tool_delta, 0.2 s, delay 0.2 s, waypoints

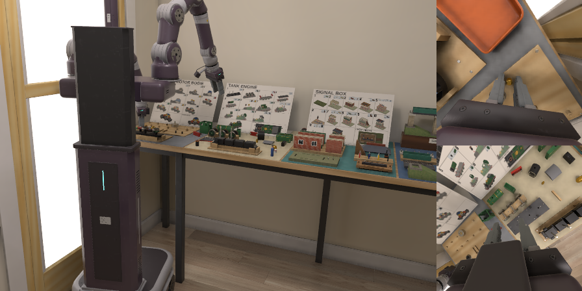R 9 249 2014, 25 90 35, 59 14 -79, 40. L -428 495 2195, 0 100 -1, -27 1 96, 23. Base. Camera 507, 1 26 97, 100 -3 0

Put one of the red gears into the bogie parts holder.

R500500500 L501489447500500499515 B500500500
